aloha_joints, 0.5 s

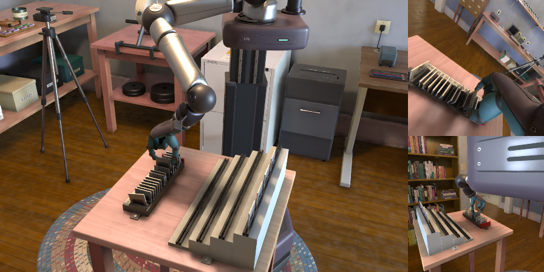R joints 68 103 68 89 51 -96 -40, 458 -281 79, 0 0 -100, -34 -94 0, 29, tips 15 16 124, 15 76 126, 6 45 66, -10 41 59, -22 41 53. Torso joints 879. Base. Camera 1408 -150 720, -86 -1 -51, -2 100 2
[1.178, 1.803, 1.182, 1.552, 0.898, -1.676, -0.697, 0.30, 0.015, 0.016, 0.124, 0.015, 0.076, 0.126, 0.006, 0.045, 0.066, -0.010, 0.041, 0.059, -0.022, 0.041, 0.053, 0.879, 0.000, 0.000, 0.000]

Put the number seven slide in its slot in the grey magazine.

[1.171, 1.819, 1.170, 1.532, 0.892, -1.665, -0.685, 0.14, 0.015, 0.024, 0.124, 0.016, 0.069, 0.125, 0.006, 0.044, 0.066, -0.010, 0.041, 0.058, -0.021, 0.040, 0.054, 0.879, 0.000, 0.000, 0.000]
